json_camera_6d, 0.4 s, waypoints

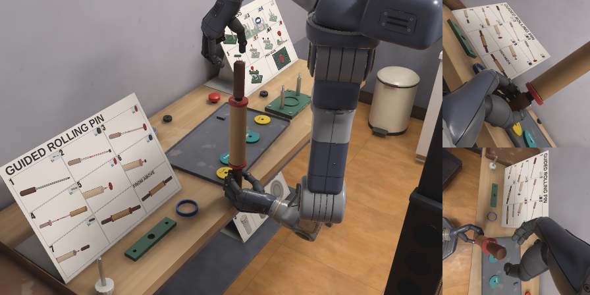R 22 -220 1184, 30 63 72, -86 50 -8, 45, tips 15 16 124, 23 77 126, 6 76 125, -10 41 66, -21 39 59. L 43 74 1374, -39 -63 67, 91 -14 40, 20, tips 15 -28 124, 22 -64 126, 5 -62 125, -12 -61 121, -27 -59 108. Base. Camera 904, 0 -82 -57
{"right": {"position": [0.022, -0.220, 1.184], "rotation": [0.414, 0.592, -0.692, -0.860, 0.503, -0.084], "gripper": 0.045, "thumb": [0.015, 0.016, 0.124], "index": [0.023, 0.077, 0.126], "middle": [0.006, 0.076, 0.125], "ring": [-0.010, 0.041, 0.066], "little": [-0.021, 0.039, 0.059]}, "left": {"position": [0.043, 0.074, 1.374], "rotation": [0.156, -0.766, -0.623, 0.906, -0.141, 0.399], "gripper": 0.020, "thumb": [0.015, -0.028, 0.124], "index": [0.022, -0.064, 0.126], "middle": [0.005, -0.062, 0.125], "ring": [-0.012, -0.061, 0.121], "little": [-0.027, -0.059, 0.108]}, "base": [0.000, 0.000, 0.000]}

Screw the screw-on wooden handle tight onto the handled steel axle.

{"right": {"position": [-0.012, -0.232, 1.203], "rotation": [0.650, 0.656, -0.384, -0.760, 0.571, -0.311], "gripper": 0.045, "thumb": [0.015, 0.017, 0.124], "index": [0.023, 0.077, 0.126], "middle": [0.006, 0.076, 0.125], "ring": [-0.010, 0.041, 0.065], "little": [-0.022, 0.039, 0.059]}, "left": {"position": [0.042, 0.078, 1.374], "rotation": [0.152, -0.772, -0.617, 0.906, -0.140, 0.399], "gripper": 0.005, "thumb": [0.011, -0.058, 0.112], "index": [0.020, -0.046, 0.120], "middle": [0.004, -0.056, 0.122], "ring": [-0.012, -0.056, 0.120], "little": [-0.027, -0.057, 0.108]}, "base": [0.000, 0.000, 0.000]}
